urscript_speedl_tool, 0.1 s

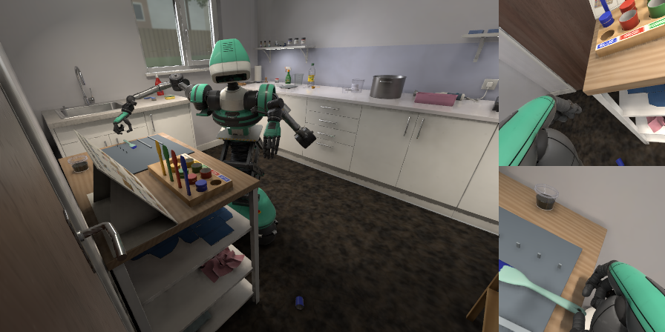R -795 445 1338, 17 97 -17, -70 0 -71, 13, tips 17 27 107, 17 67 108, 7 44 74, -10 41 66, -22 39 59. L 78 426 975, 0 100 0, 24 0 97, 96, tips 15 12 123, 21 -106 124, 4 -106 125, -13 -107 122, -28 -104 102. Base. Camera 1347, -1 46 89, 100 3 0

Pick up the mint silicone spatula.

speedl(in_tool([0.000, 0.000, 0.000, 0.00, 0.00, 0.00]), a=5) # right
rq_move(220) # right
set_thumb([0.000, -0.011, 0.010]) # right
set_index([0.000, 0.010, 0.020]) # right
set_middle([0.000, 0.000, 0.000]) # right
set_ring([0.000, 0.000, 0.000]) # right
set_little([0.000, 0.000, 0.000]) # right
speedl(in_tool([0.000, 0.000, 0.000, 0.00, 0.00, 0.00]), a=5) # left
rq_move(0) # left
set_thumb([0.000, 0.000, 0.000]) # left
set_index([0.000, 0.000, 0.000]) # left
set_middle([0.000, 0.000, 0.000]) # left
set_ring([0.000, 0.000, 0.000]) # left
set_little([0.000, 0.000, 0.000]) # left
set_base([0.000, 0.000, 0.00])
